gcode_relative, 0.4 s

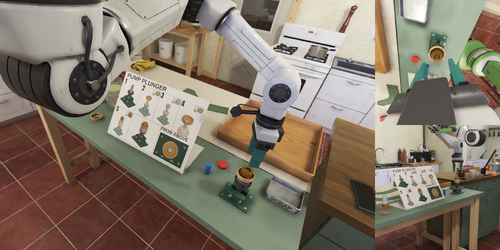R 650 -308 211, 0 0 -100, -96 -29 0, 54. Base. Camera 159 -294 609, 75 33 -58, 47 -88 11

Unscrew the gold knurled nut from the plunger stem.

G91 G1 X1.2 Y0.5 Z-41.0 A0.0 B0.0 C-10.6 S54.0
